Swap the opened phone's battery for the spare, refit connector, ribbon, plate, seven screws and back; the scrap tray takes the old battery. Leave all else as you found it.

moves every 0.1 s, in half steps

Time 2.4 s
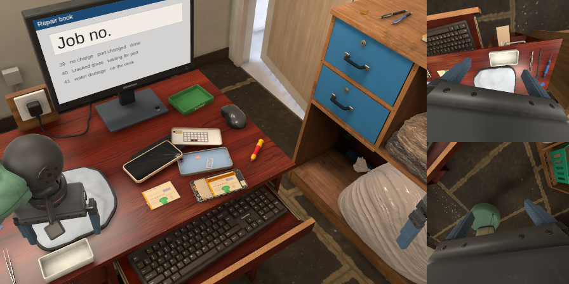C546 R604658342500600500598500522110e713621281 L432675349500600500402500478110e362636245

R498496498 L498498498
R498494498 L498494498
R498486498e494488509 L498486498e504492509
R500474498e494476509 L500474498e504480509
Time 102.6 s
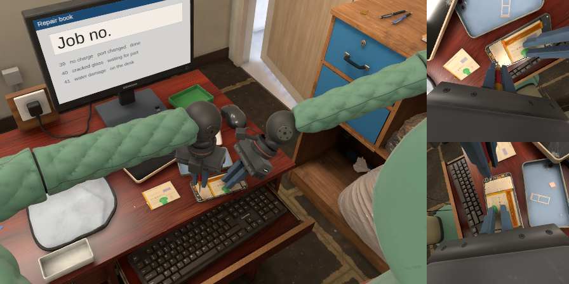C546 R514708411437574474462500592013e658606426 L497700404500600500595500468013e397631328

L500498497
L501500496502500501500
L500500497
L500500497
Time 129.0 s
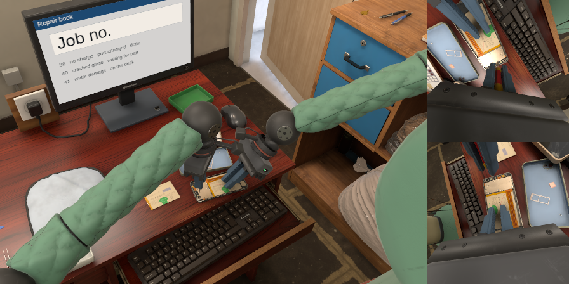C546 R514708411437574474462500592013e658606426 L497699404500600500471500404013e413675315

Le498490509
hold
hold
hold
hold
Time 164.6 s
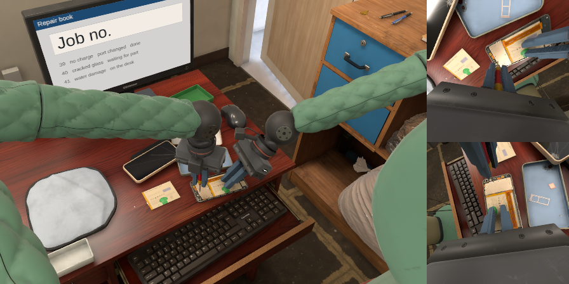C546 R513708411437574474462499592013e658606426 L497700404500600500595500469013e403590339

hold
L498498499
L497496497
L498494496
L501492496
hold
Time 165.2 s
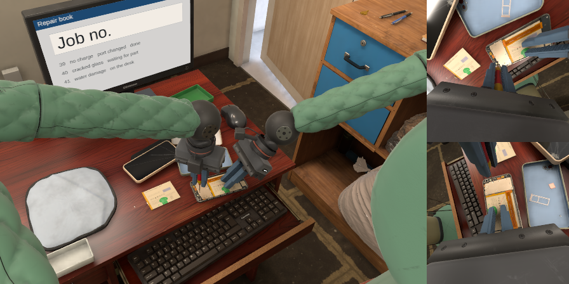C546 R513708411437574474462500592013e658606426 L497699404500600500595500469013e402590339

hold
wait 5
L498500499
L498502499
L498502499
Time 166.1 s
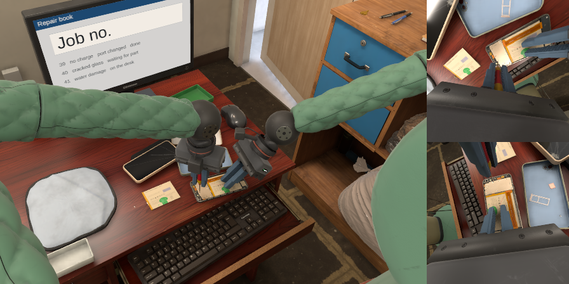C546 R513708411437574474462500592013e658606426 L497699404500600500595500469013e402590339

hold
L500500497
hold
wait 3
L498502499500456500500e506506505
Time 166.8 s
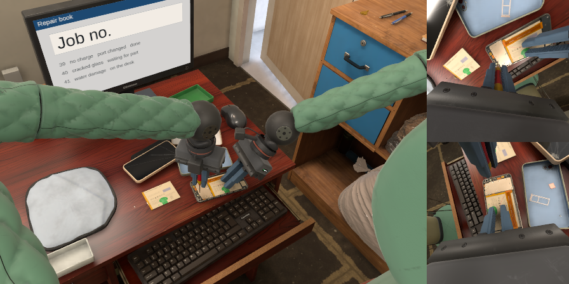C546 R513708411437574474462499592013e658606426 L497700404500600500596500471013e402591339

L498504499500410500500
L498504499500388500500
L498504499500388500500e500520503
L498504499500386500500
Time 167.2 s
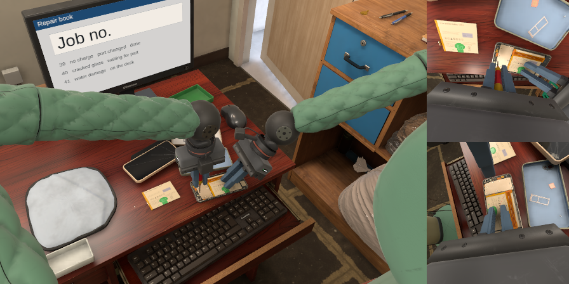C546 R513708411437574475462499592013e658606426 L497700404501600499592500538013e402592339

Re483504507 L498504499502384501500e502520501
L498504499502388501500
L498504499500390500500e500522500
L498504499500386500500
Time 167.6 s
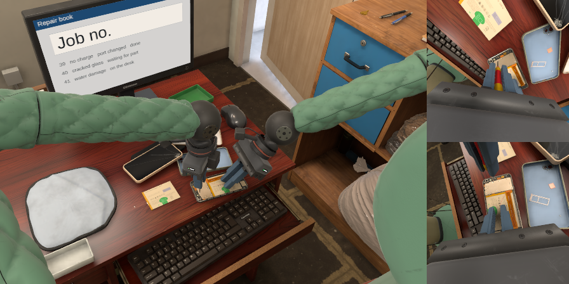C546 R513708411437574475462499592013e657605427 L496700404500600499524501597013e401595338

L498504499500386500500e500522500
L500504497503388500500
L500504497503386500500e497520497
L498504499501388498500
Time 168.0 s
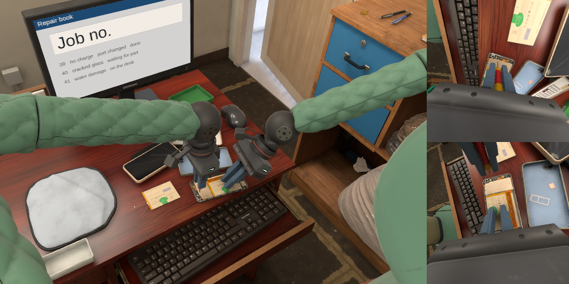C546 R513708411437574475462499592013e657605427 L497700404500600500446500584013e400597337

L498504499498388499500e497524497
L498504499500386500500
L500504497502384501500e501526498
Re490506505 L500504497501388498500e501528498
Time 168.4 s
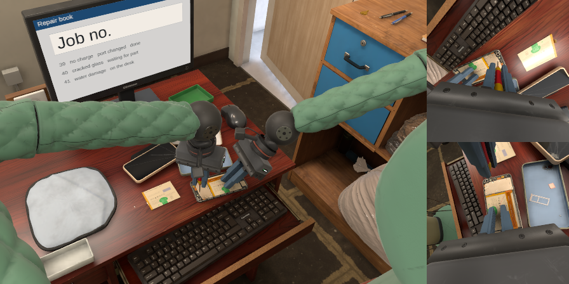C546 R513708411437573475462499592013e657605427 L497700404500600500401500517013e400601336

L498504499501386498500
L500504497500388500500e501532498
L500504497500388500500e503528500
L500504497500388500500
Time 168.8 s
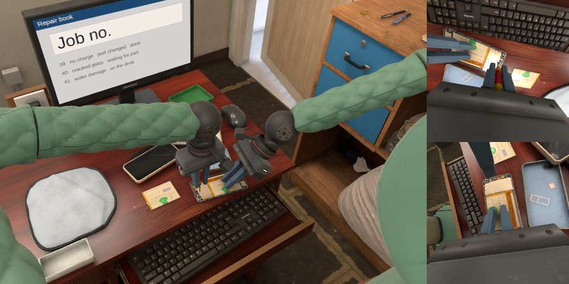C546 R513708411437574475462499592013e657605427 L497700404500600500415500448013e399604335

L500504497500386500500e501532498
L500504497501394498500
L498496499501426498500e501518498
L497486497
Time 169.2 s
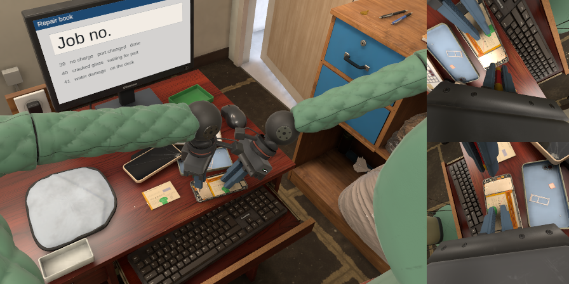C546 R513708411437574475462499592013e657605427 L497699404500600500471500404013e398608334

L498484496
L500490497500500500500
hold
hold
hold
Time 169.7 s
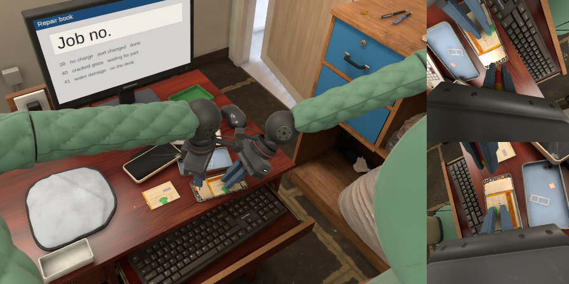C546 R513708411437574474462499592013e657605427 L497698404500600500472500404013e398607334

hold
L498494496500522500500
L498490496500550500500
L492486493500580500500e500480503
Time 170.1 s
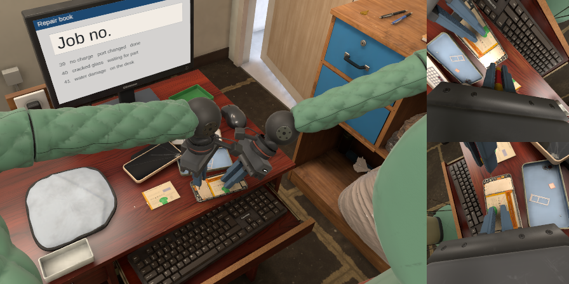C546 R513708411437574474462499592013e657605427 L496697404500600500449500414013e397607334

L487486491500598500500e494472498
L478486489500606500500e491476492
L474488488500608500500e488486487
L469492484500606500500e483484483
